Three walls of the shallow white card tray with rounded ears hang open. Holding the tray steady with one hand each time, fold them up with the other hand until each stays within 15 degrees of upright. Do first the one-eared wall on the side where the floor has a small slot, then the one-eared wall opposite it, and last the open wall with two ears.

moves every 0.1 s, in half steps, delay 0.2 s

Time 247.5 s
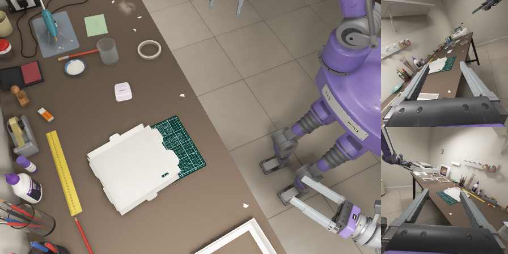C561 R529661448478507403403488521080e596592458 L570679306422507562560537571080e642597312

hold
R491504489503500499500 L490502500497498498500
R477510470508500496500 L476504500492496494500
R463516448513502495500 L457508502487494491500
R448522430517504492500 L442510504483490486500
R441526423520504492500 L433512502480488484500
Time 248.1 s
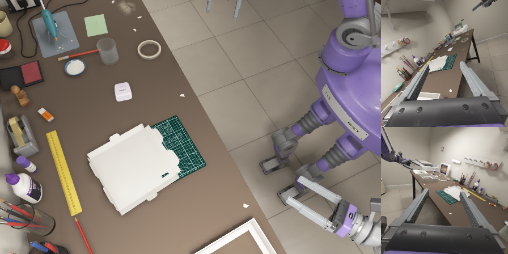C561 R525663441478513403403489521080e596591455 L564680306421513559559538571080e641595315

R441526420521502490500 L433512502479488485500
R441526420521502490500 L433512502479488485500
R441528420522504493500 L433514502479488485500
R441530423522504493500 L433514502479488485500
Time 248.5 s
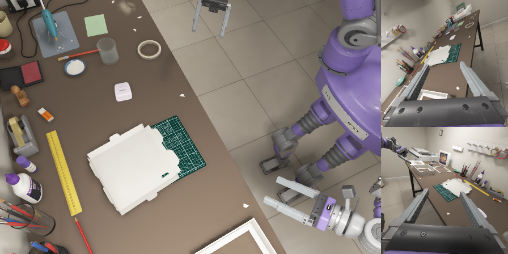C561 R512668424478529407402492521080e596590446 L550683307419531549558542570080e641591324

R441530423520504492500 L433514502479488485500
R440528422520504492500 L433514502479488485500
R440530422520504492500 L434514503480486484500
R441532423520504492500 L434516503480486484500
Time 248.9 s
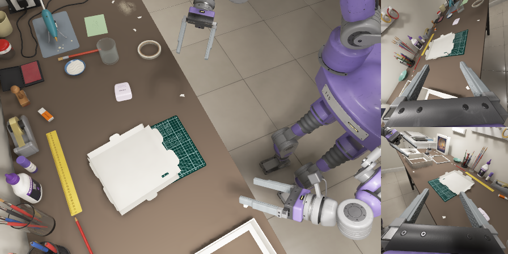C561 R501674409478543412403494522080e594590441 L537686307419546538558546568080e640590329

R443532424520504492500 L433516502479488485500
R443532424523502491500 L434518501479488485500
R443534424522502493500 L434518501479488485500
R443536424520504492500 L433518502479488485500
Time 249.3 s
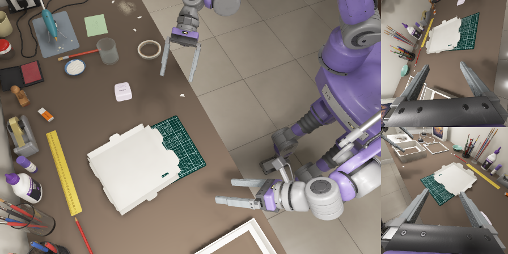C561 R489681391479557421403496523080e589593435 L522689307423560522557549566080e637590333

R445536425520504492500 L434518503479488485500
R445538425520504492500 L436520502479488485500
R446540427519504494500 L436520502479490485500
R445544428516502494500 L431524501480490484500
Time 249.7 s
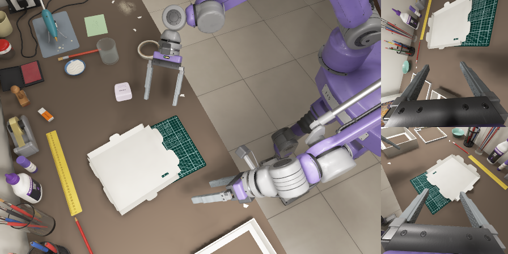C561 R477689374482570431403499524080e581600427 L507693308430571505558552563080e631593336

R445546428513502495500 L428528502481490485500
R447552429509502497500 L427532501484490489500
R449556433506502499500 L427534501489494495500
R458554444 L436534502495498497500
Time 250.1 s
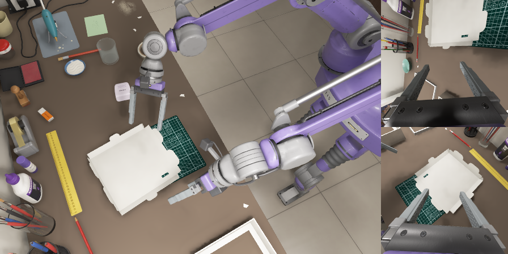C561 R463700356485579441403500525080e569618417 L490700308440579488559554559080e616604338

R469550457 L448532501
R480538472500500500500 L466524501
R489524488 L483514500499500502500
R496510495 L494506501
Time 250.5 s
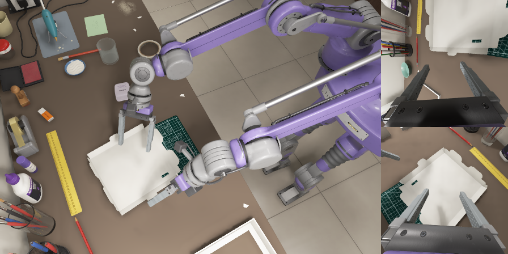C561 R457710347485580442403500526080e563632412 L479706308441580486560555559080e608614338

hold
hold
R500502500 L500502500
R500514500 L500510500
R500526500 L499520502
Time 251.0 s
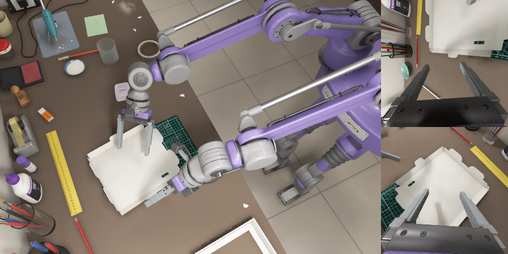C561 R456712346485580442403500526080e562636411 L478707308441579485560555558080e606616338

R501534498 L499528504
R503536499 L498532506
R502534501 L498528506
R500528500 L497522505
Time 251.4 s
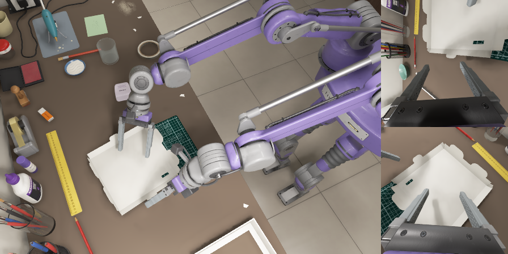C561 R456718345485580442403500526080e561639411 L477712308441579485560555558080e605619337

R500520500 L498514503
R500512500 L499510502
R500506500
L499502502
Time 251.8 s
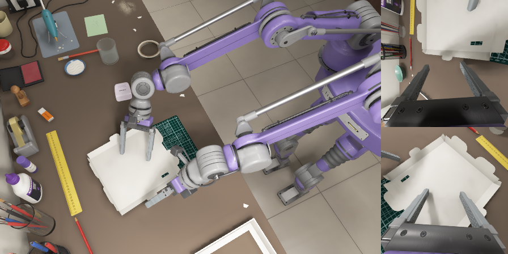C561 R456723346485580442403500526080e560642411 L477716309441579485559555558080e603621338

hold
hold
L493502507
L488502514
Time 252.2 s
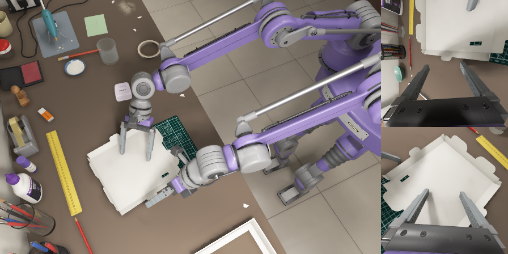C561 R456723346484580441403500526080e560642411 L477717310441579485560555558080e603621338

L489498512
L493494507
L495492507
L494492508
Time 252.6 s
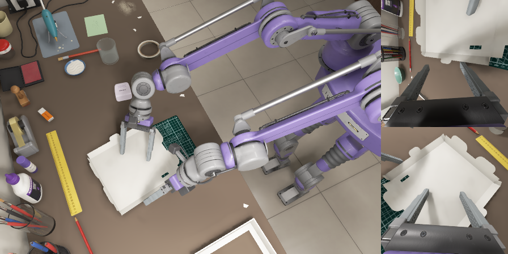C561 R456723346484579441403500526080e560642411 L475716312441579485560555558080e602622339

L493494510
L492496509
L490498510
L492498512
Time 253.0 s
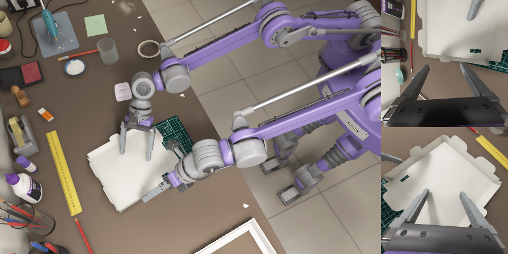C561 R456723346484580441403500526080e560642411 L474715313441579485560555558080e602622339

L495500507
L498500503502498501500
L499496497504496501500
L499488497510496500500
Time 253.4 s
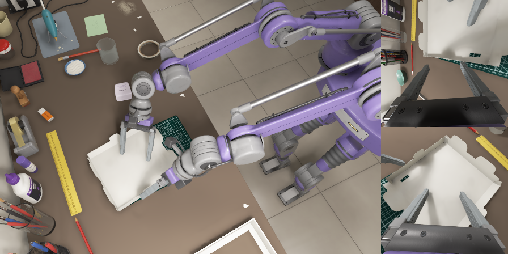C561 R456723346484580441403500526080e560642411 L473714315441579485560555558080e602623340

L495478497518494502500
R500504500 L487472501524490504500
R500498500504496505500 L478476507527488504500
R499488502506492509500 L471486514528488505500
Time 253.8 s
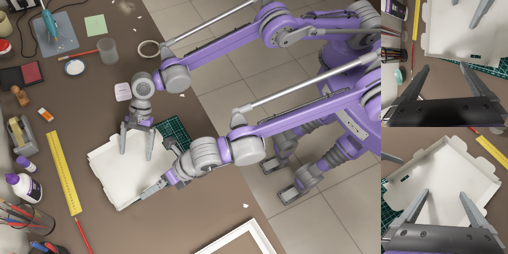C561 R456723346484580441403500526080e560642411 L473712315440580489557551564080e603622339

R494474508509486516500 L470494518528488505500
R490464515510480524500 L471500521525488505500
R484466523511478527500 L471506521525488505500
R479472527512478525500 L472510520528490505500
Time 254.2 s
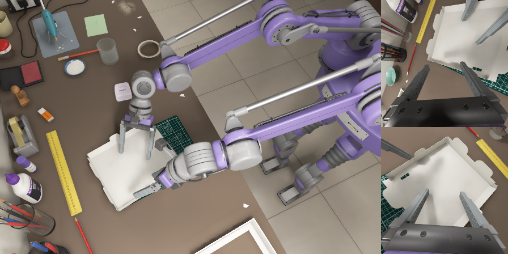C561 R455720347481581444402490518080e562636411 L466708318438578501548536580080e601626337

R475476529512478525500 L473514518528490505500
R476480532511478527500 L475518519527488504500
R475484533511478527500 L476520517527488504500
R473488535511478527500 L480524515527488507500
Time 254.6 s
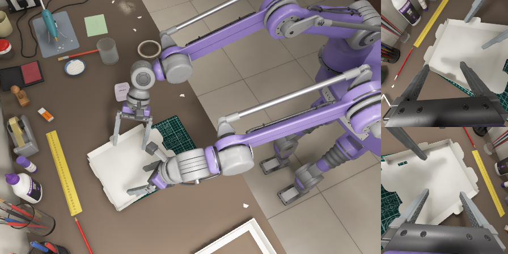C561 R451714352475581447405470499080e562633413 L460711322434575511539521590080e597634336

R472492534512478525500 L481534514525490505500
R471494536512478525500 L482542512522492503500
R468500539511480527500 L486540510515494503500
R466508542510482524500 L491534506
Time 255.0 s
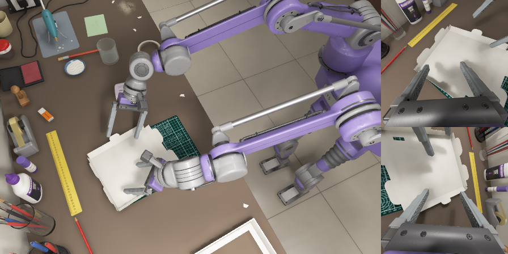C561 R445711360467579448414452481080e562633416 L455717325431569520531504595080e595644335

R471518536506488516500 L498524503
R479528524503494507500 L499514502
R489524512 L500508500
R495516504
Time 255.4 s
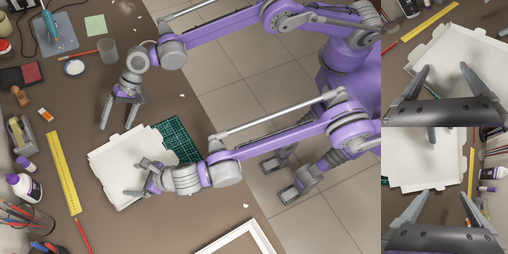C561 R438713367462577449425442469080e560635418 L454723326429567522529500596080e594649335

R498510499
hold
hold
hold
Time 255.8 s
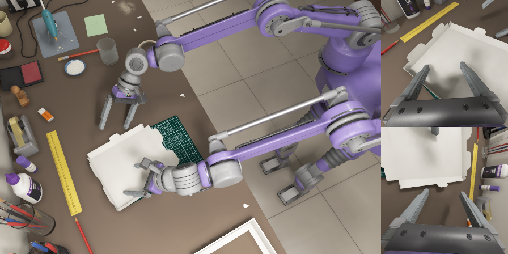C561 R437716369462577449426441468080e559639419 L454723327429567522529500596080e594649335

R505502493
R509502487
R507498486
R504494491
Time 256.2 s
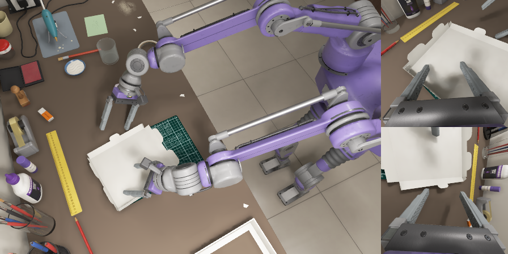C561 R438717367462577449426441468080e559638418 L454723327429567522529500596080e594649335

R504492491
R505494489
R506496487
R506498487
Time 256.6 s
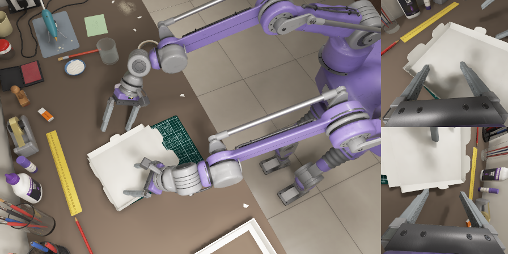C561 R439715366462577449426441468080e560636418 L454723327429567522529500596080e594649335

R505500489
R505502489
R503502492
R499500497
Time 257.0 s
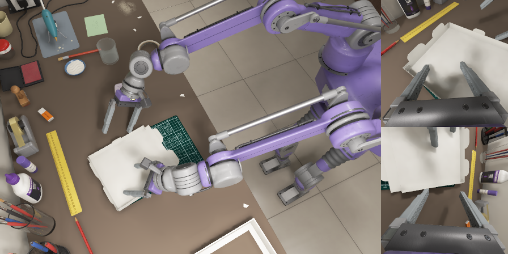C561 R441714364462577449426442468080e561634417 L454723327429567522529500596080e594649335

R498492503
R502482504501498498500
R523474499503494495500
R545470492506490495500
